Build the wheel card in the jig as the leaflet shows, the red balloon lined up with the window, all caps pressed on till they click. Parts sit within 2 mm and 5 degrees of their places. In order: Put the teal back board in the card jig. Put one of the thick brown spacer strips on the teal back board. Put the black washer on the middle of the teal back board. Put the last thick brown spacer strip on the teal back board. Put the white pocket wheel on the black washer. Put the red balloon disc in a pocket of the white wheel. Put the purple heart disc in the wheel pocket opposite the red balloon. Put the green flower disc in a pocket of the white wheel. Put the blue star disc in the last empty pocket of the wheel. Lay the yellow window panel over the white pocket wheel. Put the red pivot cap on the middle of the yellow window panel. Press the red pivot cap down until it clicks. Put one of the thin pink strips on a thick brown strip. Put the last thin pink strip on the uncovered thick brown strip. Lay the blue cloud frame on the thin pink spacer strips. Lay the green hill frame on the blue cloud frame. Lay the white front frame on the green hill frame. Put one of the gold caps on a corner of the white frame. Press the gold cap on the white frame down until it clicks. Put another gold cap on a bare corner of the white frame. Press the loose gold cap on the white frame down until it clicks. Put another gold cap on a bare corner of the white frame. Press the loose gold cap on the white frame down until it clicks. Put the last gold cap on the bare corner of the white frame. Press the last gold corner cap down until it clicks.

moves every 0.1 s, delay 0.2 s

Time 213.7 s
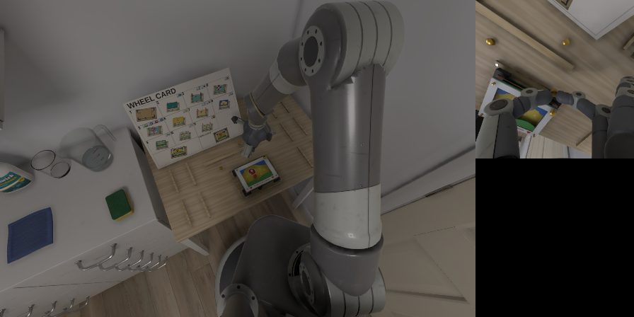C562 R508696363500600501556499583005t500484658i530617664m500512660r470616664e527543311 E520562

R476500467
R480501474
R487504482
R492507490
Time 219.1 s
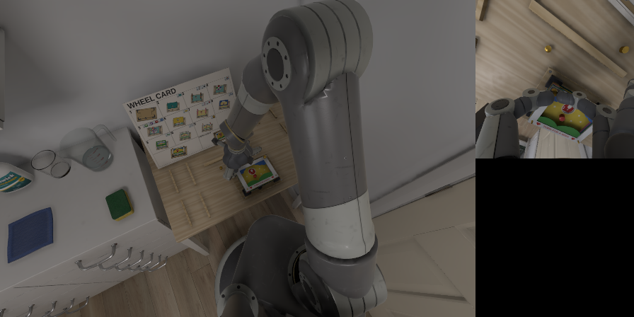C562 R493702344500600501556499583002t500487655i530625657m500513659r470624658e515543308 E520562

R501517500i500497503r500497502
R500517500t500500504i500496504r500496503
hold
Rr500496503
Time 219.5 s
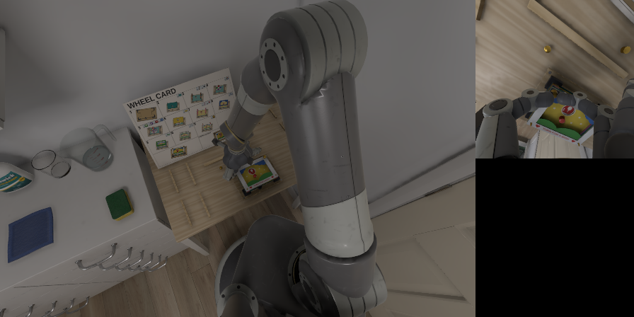C562 R493703345500600501556499583003t500487652i530623659m500514656r470621660e515544309 E520562

hold
hold
R501504500i500502498r500499501
R501493500t500497505i500504497m500499503r500503498
R500490499t500494505i500505496m500504503r500506495
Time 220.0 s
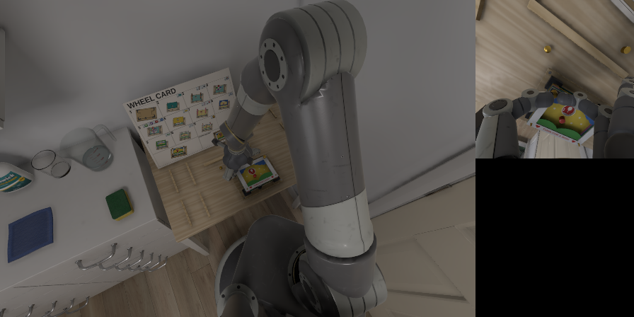C562 R493702344500600501556499583003t500487652i530619662m500513656r470618663e515543308 E520562

R500488499t500493502m500507502r500507494e507493496
R495487502500502500500i500504497
R488488506500505500500
R474494510500511500500
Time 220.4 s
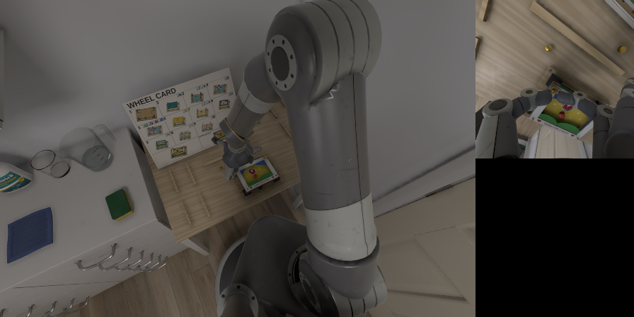C562 R492697344500600501557500582013t500481657i530623659m500517660r470624657e517540305 E520562

R463502514500516500500
R467514513500515500500
R477524510500510500500
R489524505
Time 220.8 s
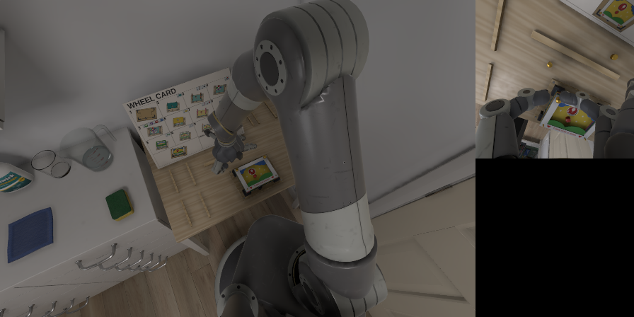C562 R481697349500600500570500571015t500480657i530624657m500518660r470625657e509545306 E520562

R496519502
R500511500501500501500
hold
hold
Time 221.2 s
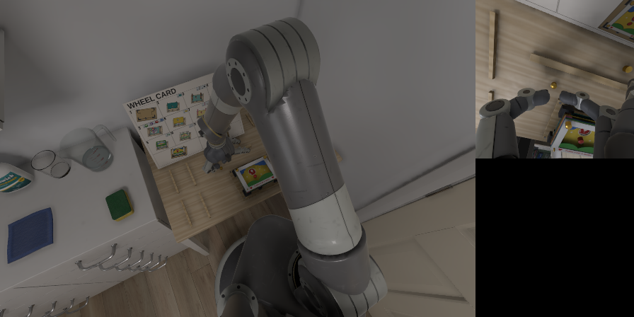C562 R476706351500600500575500566015t500480657i530625657m500518660r470625657e504551311 E520562

hold
R500505500500501500500
R500510499
R500512499
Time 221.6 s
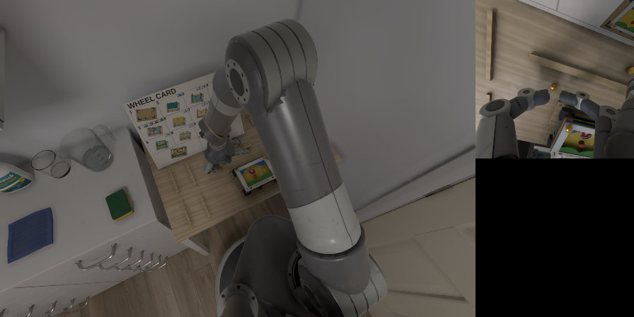C562 R476707351500600501575500566015t500480657i530625657m500518660r470625657e504552311 E520562

R500510500
R500506500
hold
hold
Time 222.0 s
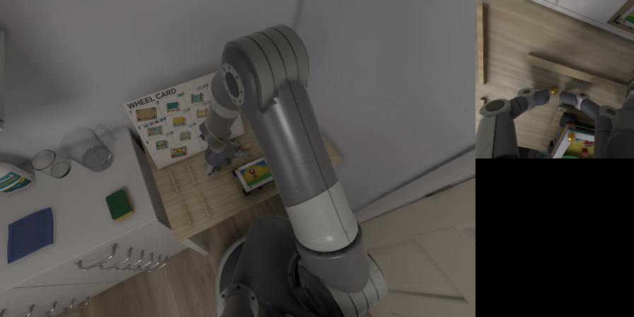C562 R476712350500600500575500566015t500480657i530625657m500518660r470625657e502554313 E520562

R500500500
Rt500505500m500496500
R500501500t500506500m500495500
hold
Rt500504500m500495500
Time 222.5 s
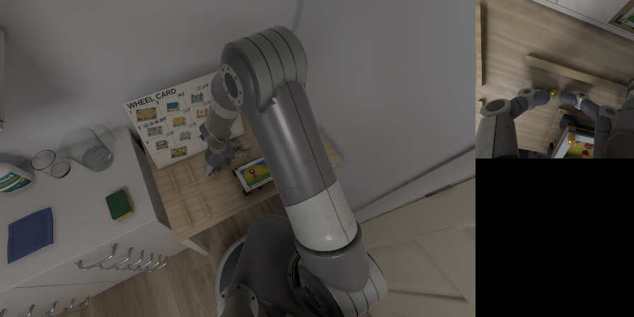C562 R476712350500600500575500566010t500482657i530625657m500516660r470625657e502555313 E520562

Rt500503500m500495500
Rt500499500i500499501m500498499r500499501
Ri500496504r500495504
R500501500i500494505r500493506
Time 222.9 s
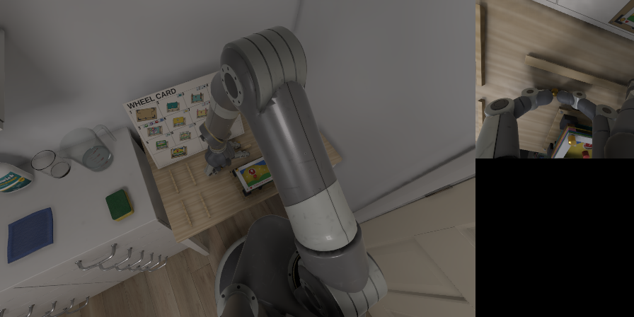C562 R476712350500600501575500566005t500485658i530625657m500513661r470625657e502555313 E520562

Rt500502499i500494505m500498499r500493506
R500498500i500497502
R500495500i500497502m500498499r500497502
R500489500
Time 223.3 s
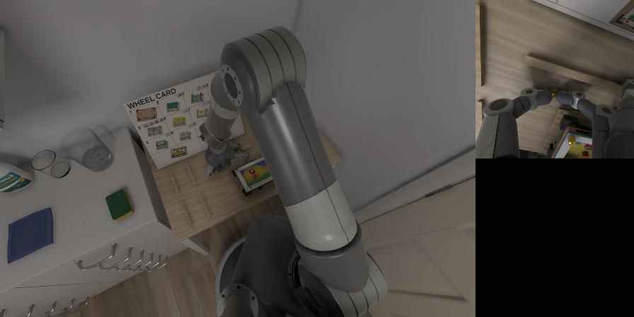C562 R476711350500600501575500566005t500484658i530618662m500512660r470617663e502555313 E520562

R501482499t500501500i500498502r500499501
R505472495500503500500
R511466488500508500500
R523469477500518500500
